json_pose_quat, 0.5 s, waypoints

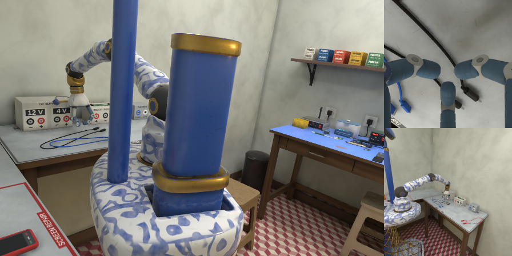R 592 241 33, -10 -10 -99, 89 -46 -4, 18, tips 0 -18 133, 15 8 132, -15 8 132. Base. Camera -686 236 417, 88 -38 -27, -36 -92 12
{"arm": {"position": [0.592, 0.241, 0.033], "rotation": [0.018, 0.853, 0.518, -0.069], "gripper": 0.018, "thumb": [0.000, -0.018, 0.133], "index": [0.015, 0.008, 0.132], "middle": [-0.015, 0.008, 0.132]}, "base": [0.000, 0.000, 0.000]}

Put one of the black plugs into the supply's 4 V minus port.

{"arm": {"position": [0.609, 0.189, 0.011], "rotation": [0.021, 0.879, 0.472, -0.068], "gripper": 0.019, "middle": [-0.015, 0.009, 0.132]}}
